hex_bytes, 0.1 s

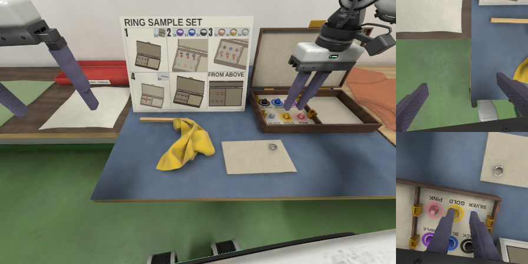R 293 284 359, 0 100 0, -100 0 -4, 29. L -292 194 242, 0 100 0, 99 0 15, 128. Base. Head -9 49. Camera 374, 0 75 66, 100 0 0

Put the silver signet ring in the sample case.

8F28C28137FF817776C5F800800800800800800000800800800800800
